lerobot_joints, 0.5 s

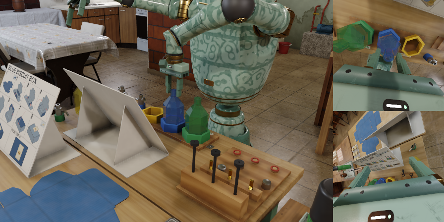R joints 112 57 -80 78 133 -92 53, 608 -327 432, 45 40 -80, 7 -91 -41, 110. L joints 115 14 -118 113 117 -73 121, 386 33 173, 0 -1 -100, 13 -99 1, 44. Torso joints 316. Base. Camera 1096 867 590, -57 -71 -42, -78 63 1
{"right_j1.pos": 112.0, "right_j2.pos": 56.6, "right_j3.pos": -80.5, "right_j4.pos": 78.0, "right_j5.pos": 132.6, "right_j6.pos": -92.5, "right_j7.pos": 52.9, "right_grip.pos": 100, "left_j1.pos": 114.6, "left_j2.pos": 14.0, "left_j3.pos": -117.6, "left_j4.pos": 112.7, "left_j5.pos": 117.3, "left_j6.pos": -73.4, "left_j7.pos": 120.9, "left_grip.pos": 40, "t1.pos": 316.1, "forward.pos": 0.0, "left.pos": 0.0, "turn_left.pos": 0.0}

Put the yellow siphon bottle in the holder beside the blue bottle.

{"right_j1.pos": 117.7, "right_j2.pos": 52.1, "right_j3.pos": -88.3, "right_j4.pos": 72.4, "right_j5.pos": 139.6, "right_j6.pos": -114.2, "right_j7.pos": 60.2, "right_grip.pos": 100, "left_j1.pos": 114.5, "left_j2.pos": 14.0, "left_j3.pos": -117.6, "left_j4.pos": 112.7, "left_j5.pos": 117.2, "left_j6.pos": -73.4, "left_j7.pos": 120.9, "left_grip.pos": 40, "t1.pos": 316.1, "forward.pos": 0.0, "left.pos": 0.0, "turn_left.pos": 0.0}
